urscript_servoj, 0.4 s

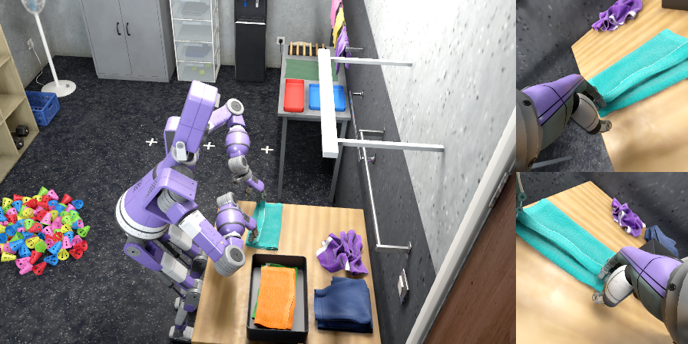R joints 82 36 -90 139 26 -105 100, 336 -55 839, -14 1 -99, 99 -9 -14, 30, tips 15 24 124, 21 69 125, 4 69 125, -12 70 122. L joints 116 60 -124 140 30 -68 93, 365 166 838, -13 1 -99, -99 8 13, 30, tips 15 -24 124, 21 -69 126, 4 -69 125, -13 -70 122. Torso joints 417. Base. Camera 391 -1412 2391, 0 75 -66, 100 2 2
servoj([1.4248, 0.6208, -1.5635, 2.4245, 0.4625, -1.8240, 1.7454]) # right
rq_move(175) # right
set_thumb([0.015, 0.024, 0.124]) # right
set_index([0.021, 0.069, 0.125]) # right
set_middle([0.004, 0.069, 0.125]) # right
set_ring([-0.012, 0.070, 0.122]) # right
servoj([2.0288, 1.0422, -2.1621, 2.4506, 0.5224, -1.1799, 1.6299]) # left
rq_move(175) # left
set_thumb([0.015, -0.024, 0.124]) # left
set_index([0.021, -0.069, 0.126]) # left
set_middle([0.004, -0.069, 0.125]) # left
set_ring([-0.013, -0.070, 0.122]) # left
set_torso([0.417])
set_base([0.000, 0.000, 0.0000])

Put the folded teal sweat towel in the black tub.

servoj([1.4607, 0.6263, -1.5145, 2.4177, 0.5279, -1.8257, 1.7175]) # right
rq_move(174) # right
set_index([0.020, 0.069, 0.126]) # right
servoj([2.0850, 1.0378, -2.1371, 2.4371, 0.6142, -1.1728, 1.5889]) # left
set_thumb([0.015, -0.024, 0.125]) # left
set_ring([-0.013, -0.069, 0.122]) # left
